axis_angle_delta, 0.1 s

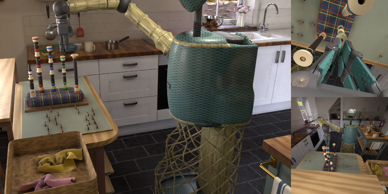R 761 -277 331, 0 0 -100, 11 -99 0, 7. Base. Camera 724 1599 741, -22 -91 -36, -97 23 1

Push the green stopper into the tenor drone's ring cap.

position: 1.1 0.0 -0.7; rotation: -0.04 -0.97 -0.24 0.2; gripper: 0.0
base: 0.0 0.0 0.0
